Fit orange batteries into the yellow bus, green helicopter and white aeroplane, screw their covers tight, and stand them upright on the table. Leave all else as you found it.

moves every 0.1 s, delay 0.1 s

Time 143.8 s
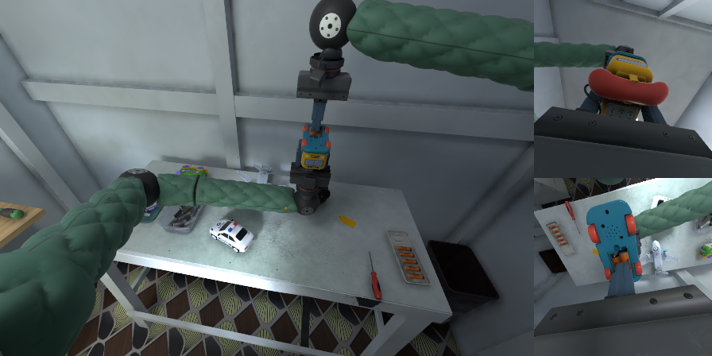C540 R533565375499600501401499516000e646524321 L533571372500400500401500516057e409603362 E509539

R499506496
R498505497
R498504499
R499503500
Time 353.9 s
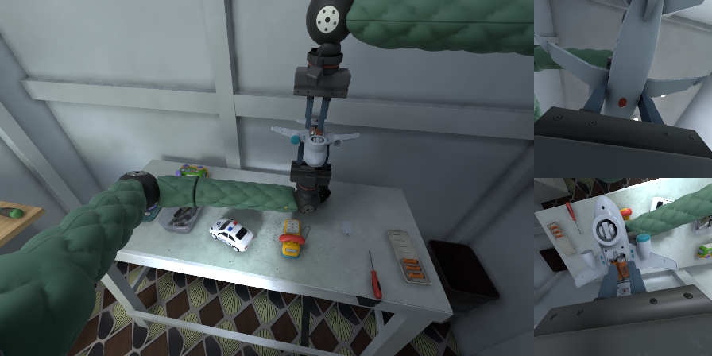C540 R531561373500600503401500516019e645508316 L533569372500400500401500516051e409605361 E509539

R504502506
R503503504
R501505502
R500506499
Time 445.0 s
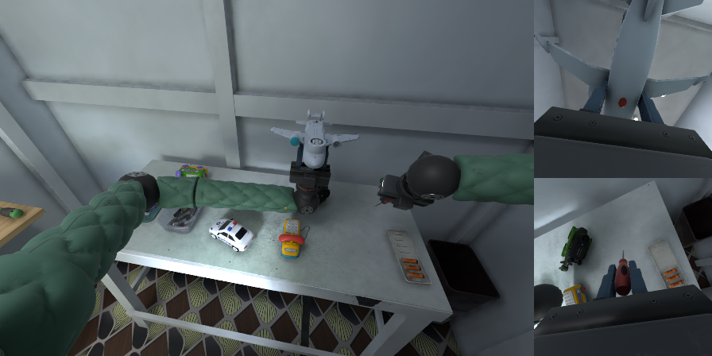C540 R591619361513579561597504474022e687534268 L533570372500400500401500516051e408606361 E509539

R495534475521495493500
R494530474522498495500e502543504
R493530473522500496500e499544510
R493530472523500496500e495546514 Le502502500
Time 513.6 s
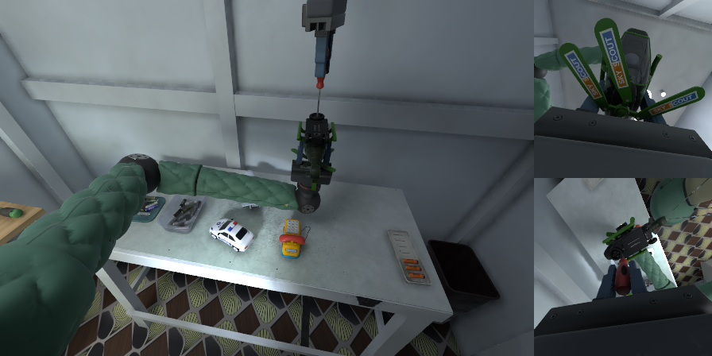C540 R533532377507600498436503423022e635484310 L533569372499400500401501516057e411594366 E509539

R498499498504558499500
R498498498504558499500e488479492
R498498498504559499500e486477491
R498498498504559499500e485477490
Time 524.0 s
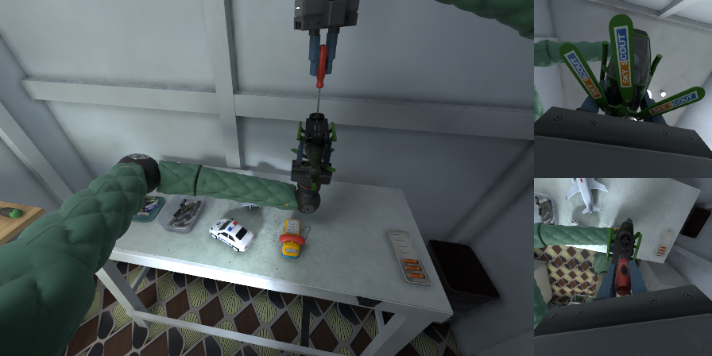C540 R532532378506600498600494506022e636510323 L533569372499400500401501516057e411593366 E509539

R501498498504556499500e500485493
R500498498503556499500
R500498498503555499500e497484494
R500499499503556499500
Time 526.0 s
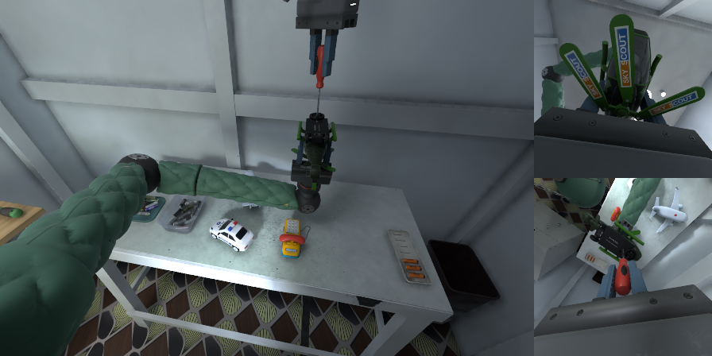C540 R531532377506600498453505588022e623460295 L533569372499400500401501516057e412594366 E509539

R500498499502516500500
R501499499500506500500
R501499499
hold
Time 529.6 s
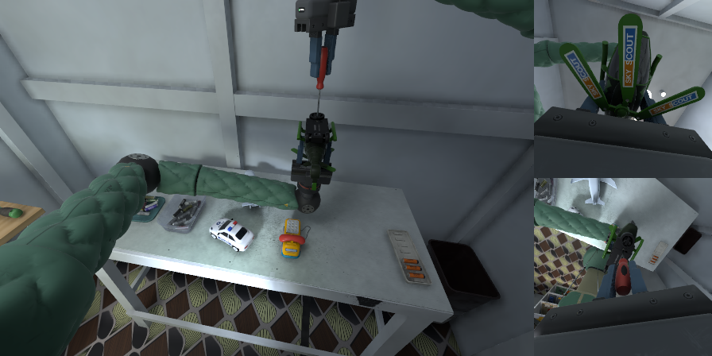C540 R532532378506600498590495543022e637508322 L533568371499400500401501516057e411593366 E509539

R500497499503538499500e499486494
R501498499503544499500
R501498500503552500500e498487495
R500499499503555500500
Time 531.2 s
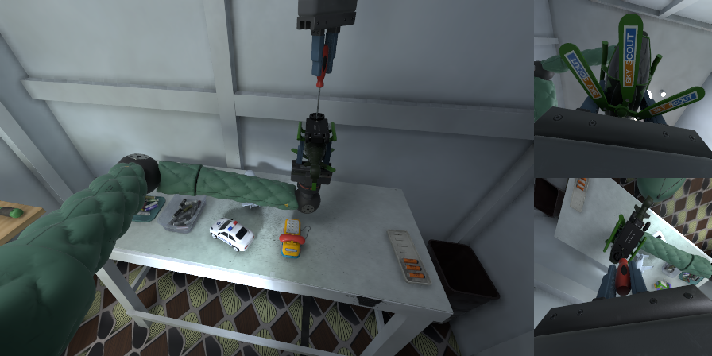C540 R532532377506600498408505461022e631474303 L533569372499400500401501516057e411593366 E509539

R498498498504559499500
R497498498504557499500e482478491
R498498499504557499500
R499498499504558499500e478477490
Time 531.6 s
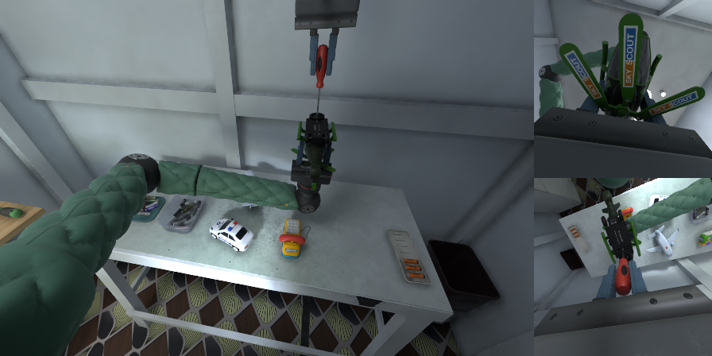C540 R532532377506600498411506545022e625462296 L533569372499400500401501516057e412594366 E509539

R499499500504559499500e475476489
R499498500503550499500
R499498499502531500500
R500498499501515500500e497504507
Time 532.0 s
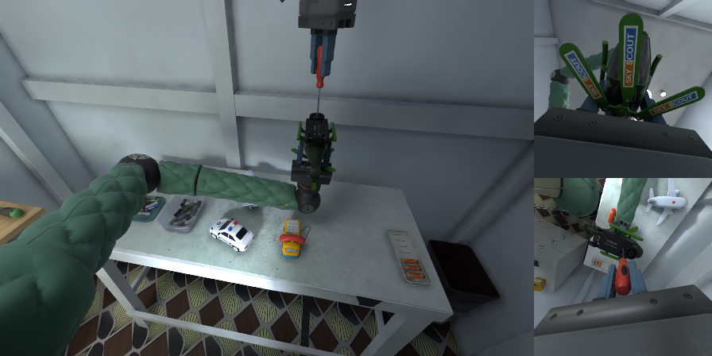C540 R532532377506600498462504592022e618453290 L534569372499400500401501516057e412594366 E509539

R501499499501505500500
R501499499
R500498498500500500500
hold
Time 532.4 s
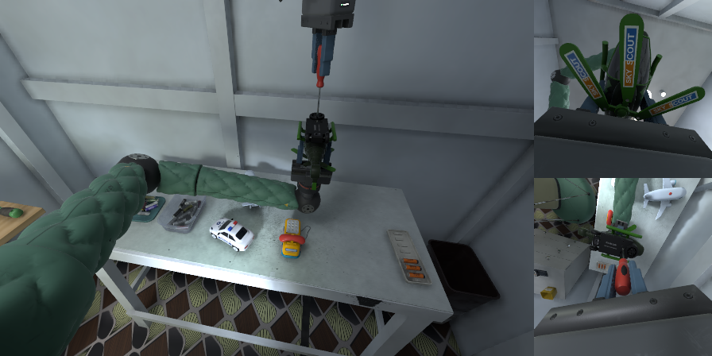C540 R532532377506600499466503594022e618453290 L533569372499400500401501516057e411593366 E509539

hold
hold
R500504499500497500500
R501509499499491500500
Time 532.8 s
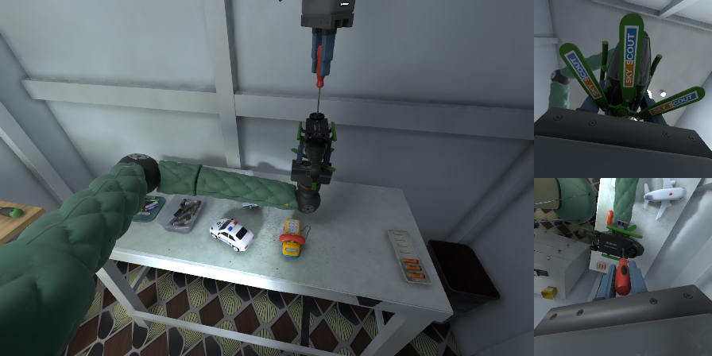C540 R531532377506600499464503593022e618454291 L534568372499400500401501516057e412593366 E509539

R501507498498472501500
R501503498497453501500e518529524
R502502497496443501500e518532526
R501502497496440501500e517534526
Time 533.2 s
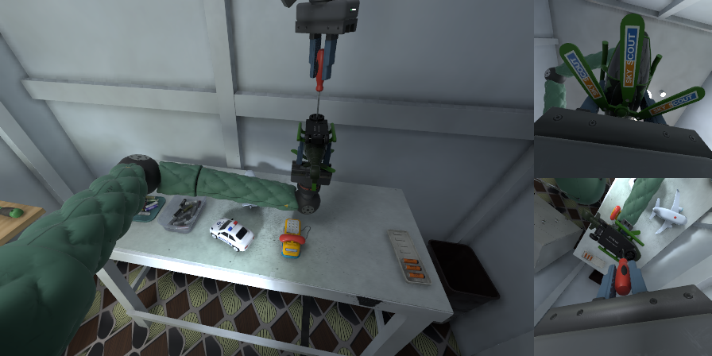C540 R532534377506600499419506558022e625463297 L534569372499400501401501516057e412594366 E509539

R501502497496440501500e517535525
R501501498496440501500e514535525
R501501499495441501500e512534523
R501502499495442501500
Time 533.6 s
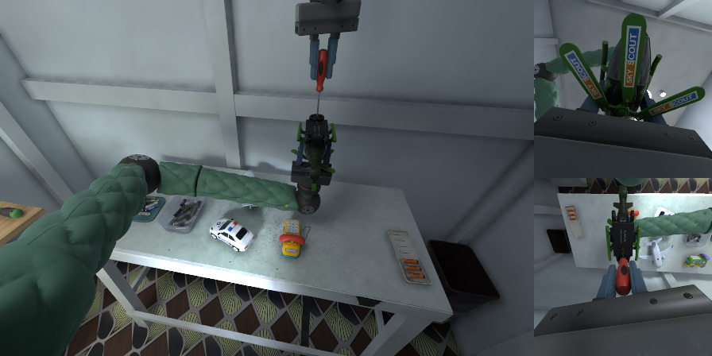C540 R532534377506600498404506473022e631474304 L533569372499400501401501516057e411594366 E509539

R501502499496441501500e509533522
R501502499496440502500e508531520
R500502499496441501500
R500502499496441501500e504530519
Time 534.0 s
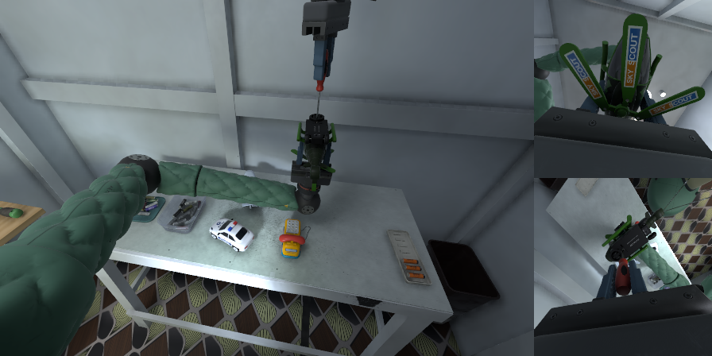C540 R533534377506600498458501409022e636486310 L533569372499400501401501516057e411594366 E509539

R500502499496441501500
R499502499497443501500e502528517
R499501499497444501500
R499501499496444501500e500526516
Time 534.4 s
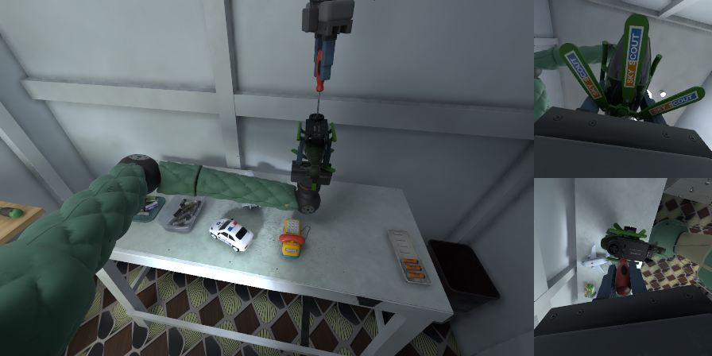C540 R533534378506600499542496409022e637495315 L533569372499400500401501516057e411594366 E509539

R499501500496444501500
R499501499496443501500e499526515
R498502499496444501500
R498501499496443501500e498525514
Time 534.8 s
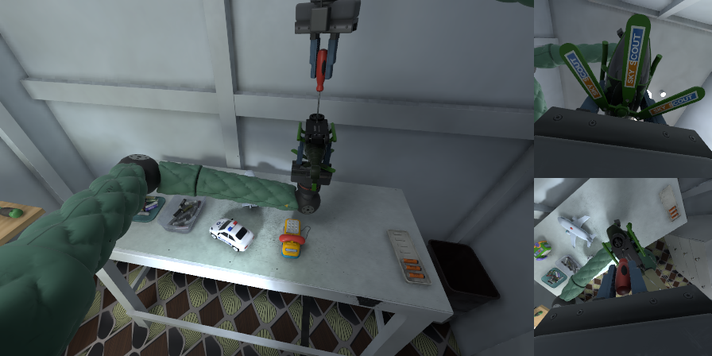C540 R532534378506600498595494471022e637504320 L533569372499400500401501516057e411594366 E509539

R498501498496444501500
R498501498497443501500e498524512
R499501498497456501500
R499501498498479501500
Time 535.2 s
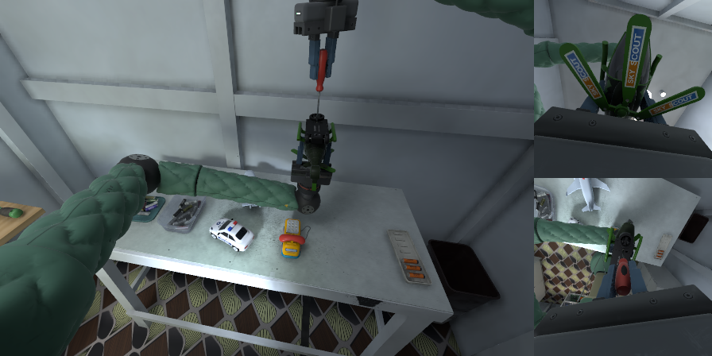C540 R532534378506600498589495545022e637511324 L533569372499400500401501516057e411594366 E509539

hold
R499501498500499500500
hold
R499497498e498496500
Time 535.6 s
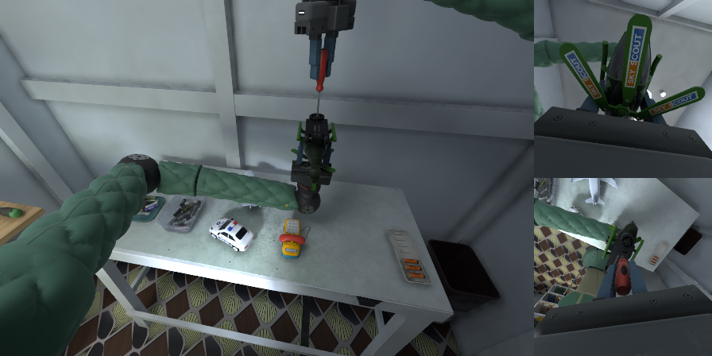C540 R532534378506600498587496549022e637512324 L533569372499400500401501516057e411594366 E509539

R499490499e497489498
R503481498e498489497
R509475496502502500500
R524485494504505501500
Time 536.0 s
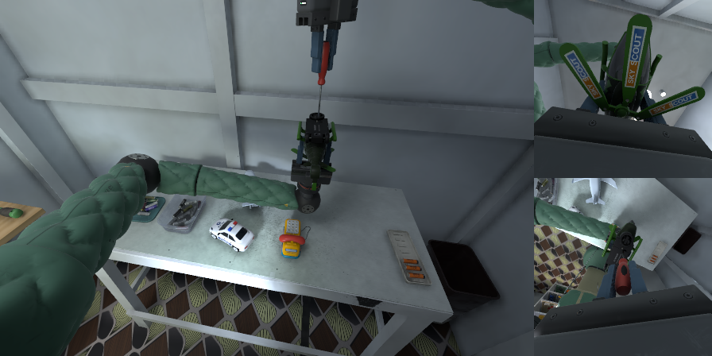C540 R534528377506600499587495548022e638506321 L533569372499400500401501516057e412593366 E509539

R542504490506508502500e537513476
R554520488508510502500e548522468
R558526487509511502500e551527463
R551534489509511502500e545529465
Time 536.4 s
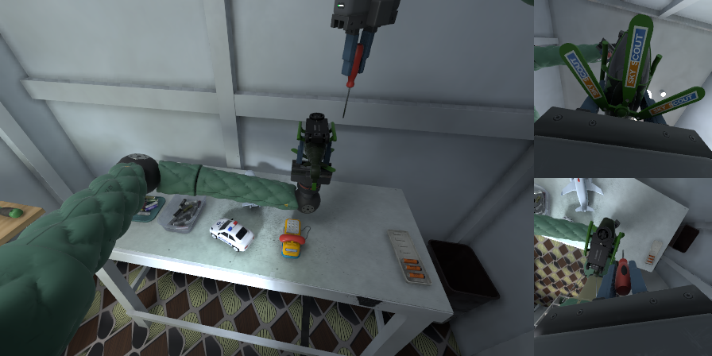C540 R554534373503599510593493535022e657513307 L533568372500400500401500516057e411593366 E509539

R537544492508511502500e537532471
R527552494508511502500e530534476
R523555496508511502500e526535478
R522555496508511502500e524535478
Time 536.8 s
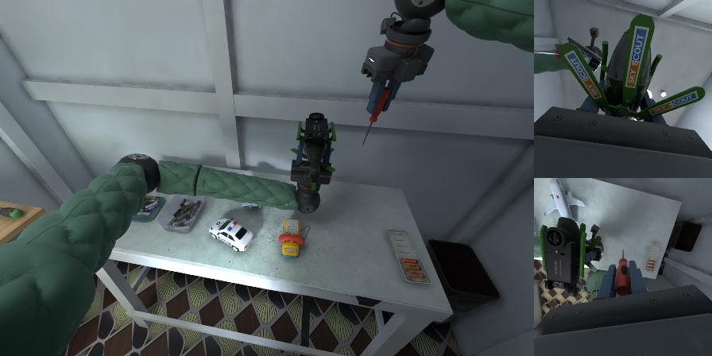C540 R569557371503598522598493518022e672526294 L533569372499400500401501516057e411594366 E509539

R523555495508510502500e522534477
R524556494508510501500e521533476
R523555495508511502500e518533477
R522557495509511502500e517534476
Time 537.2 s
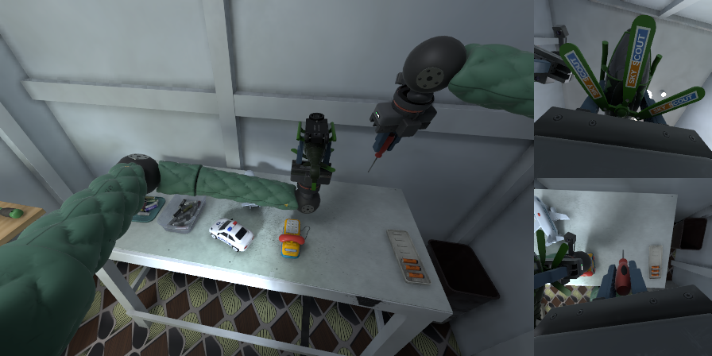C540 R579582370504594533600495501022e681539282 L533569372500400500401500516057e411594366 E509539

R522556495509510502500e514532476
R521556492511509501500e515531473
R519557488514509500500
R513554482517507499500
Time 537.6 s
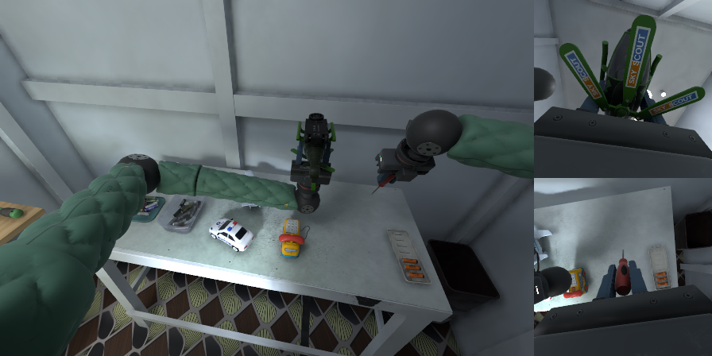C540 R589608367508588547599498487022e687554269 L533570372499400500401501516057e411594366 E509539

R507552477520505498500
R502545475523503497500
R498539473523502497500
R495533473523500496500
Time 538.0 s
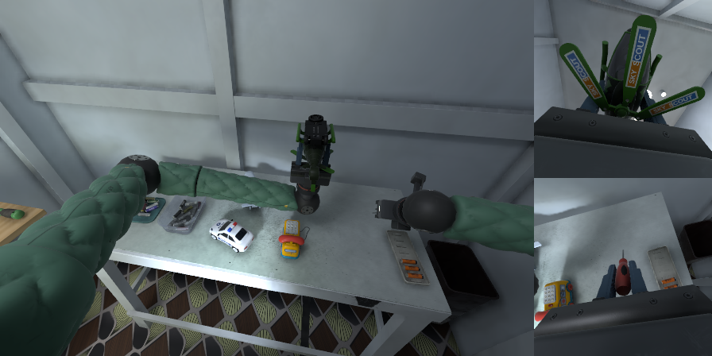C540 R590629356514569571598500481022e691568258 L533570372500400500401500516057e411594366 E509539

R495530473523500495500
R494529473523500495500e498533492
R493528472523500496500e496533495
R493528471523500496500
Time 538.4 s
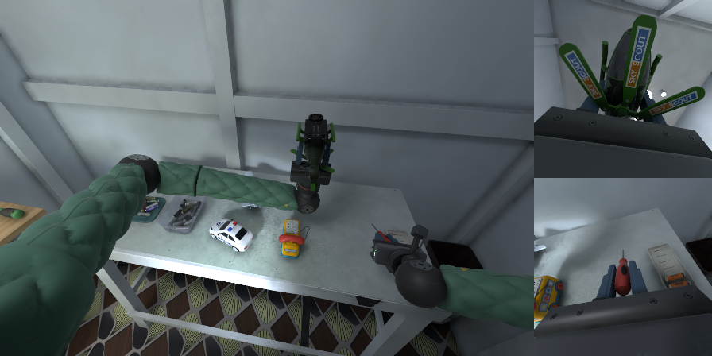C540 R588641345518541589598500480022e690581253 L533569372500400500401500516057e411594367 E509539

R493528470523500495500
R493532470523500495500
R493535472522500495500e487540506
R494535478517499496500e486534508
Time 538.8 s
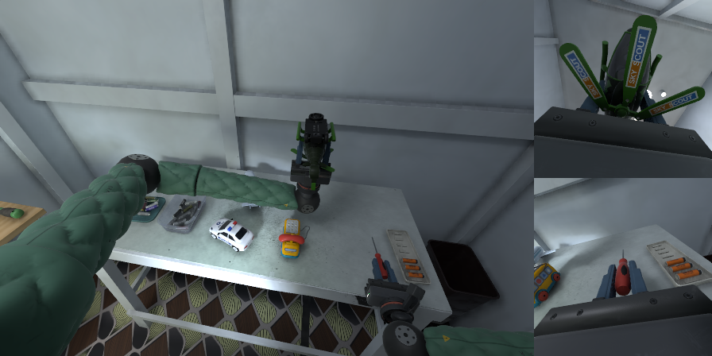C540 R586656332520509598598500480022e686598252 L533569373500400500401500516057e411594367 E509539

R496532487509499498500e488525507
R498521495503500499500e493513506
R499509499
hold
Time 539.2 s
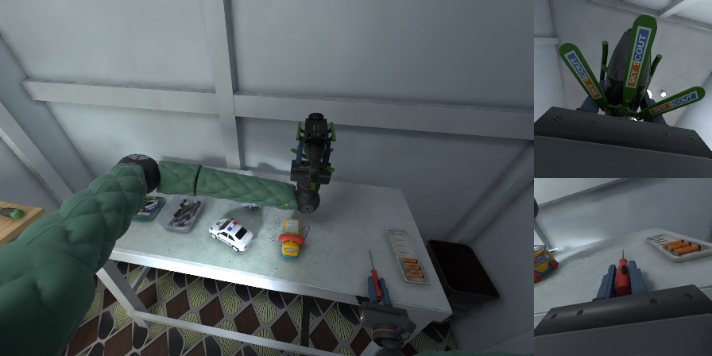C540 R585666329519500598598500481022e682606254 L533569373499400500401500516057e411594367 E509539

hold
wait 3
R499498500
hold
R499498500
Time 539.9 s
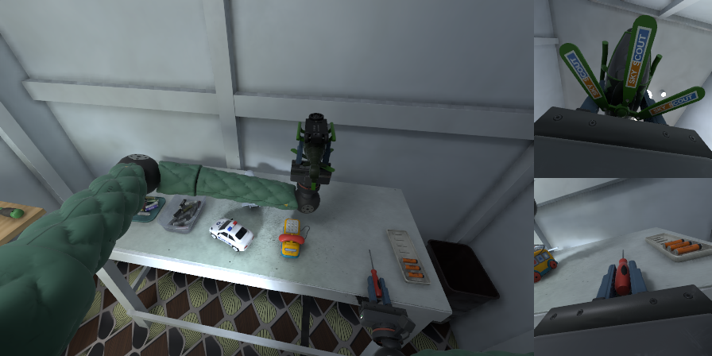C540 R585666329519500598598500481022e683606254 L533569373499400500401500516057e411594367 E509539

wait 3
R499501499
R500503500
R500504500
R500504500500499501500
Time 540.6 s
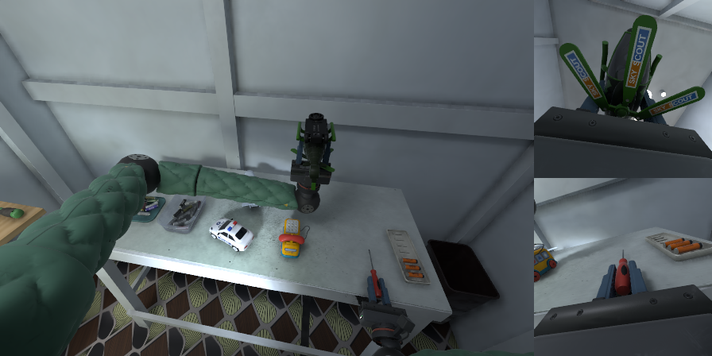C540 R585667330519500598598500481022e682606254 L533569373499400500401500516057e411594367 E509539

hold
hold
hold
R499499499500500499520
hold
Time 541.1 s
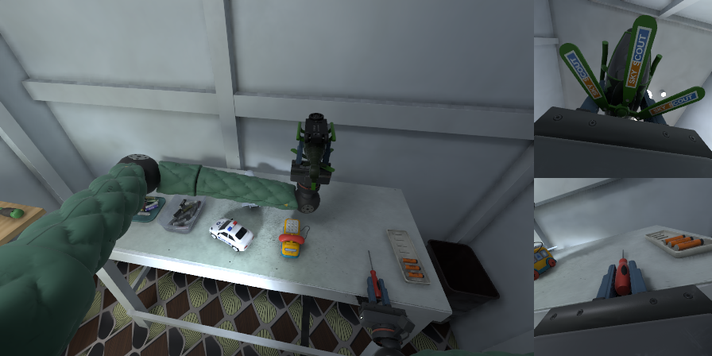C540 R586668330518500598598500482022e682606254 L533569373499400500401500516057e411594367 E509539

hold
hold
hold
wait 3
R499484500
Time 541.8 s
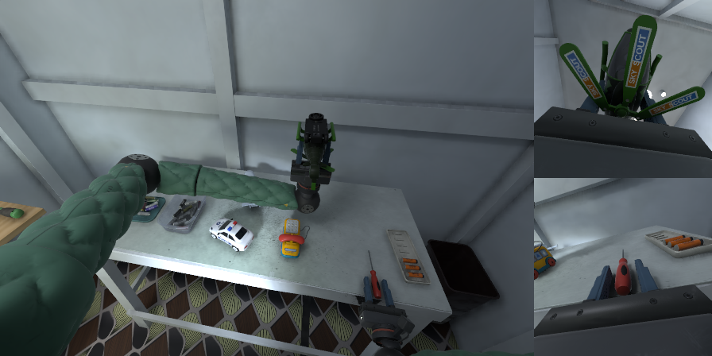C540 R586668330518500598598500482042e682606254 L533569373499400500401500516057e411594367 E509539

R500469503498500501497
R502458512491500502500e513469496
R504454522484500503484e515459498
R504457529479500504500
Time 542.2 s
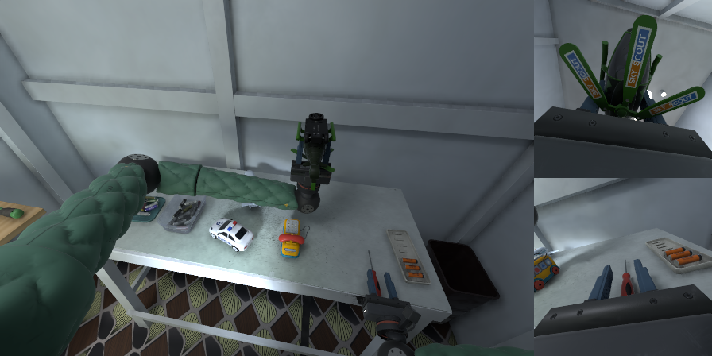C540 R586655334518510598598500482028e687594252 L533569373500400500401500516057e411594367 E509539

R504464529478500504500
R504468528478500504490
R504468527478500504500
R504468526478500504500
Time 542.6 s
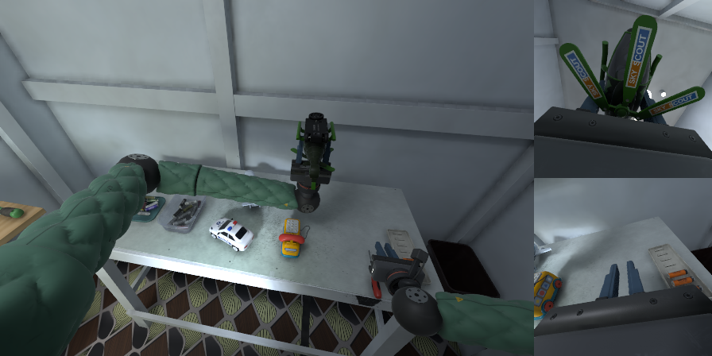C540 R589640347517542589598500481014e691578253 L533568373499400500401501516057e411594367 E509539

R503468526478500504500e501463517
R503468526477500504500e499465520
R503468525477500504500e496471521
R500463525478500504500e492472527
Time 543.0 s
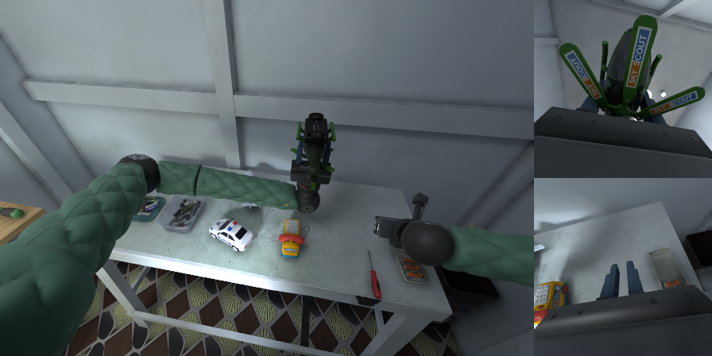C540 R591626358513569571598500482014e691564260 L533569372499400500401501516057e411594367 E509539

R496457526478500504500e490469534
R488451524479500503500
R481448521482501503500
R474446518485501502500
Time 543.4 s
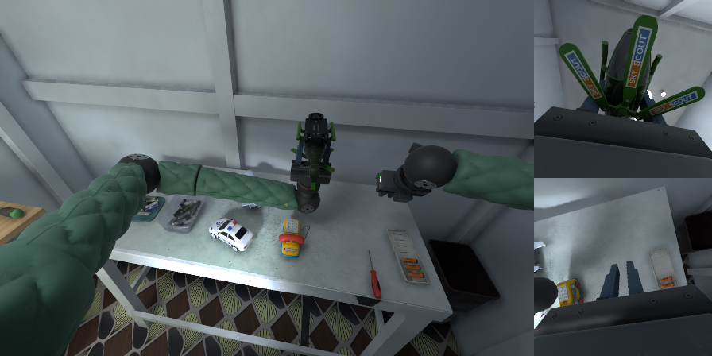C540 R588607369509588547598499482014e685550275 L533568372499400500401501516057e410593366 E509539

R470446516488500501500
R468447514490500500500e474473544
R468447513491500500500e471470542
R468445514491501500500
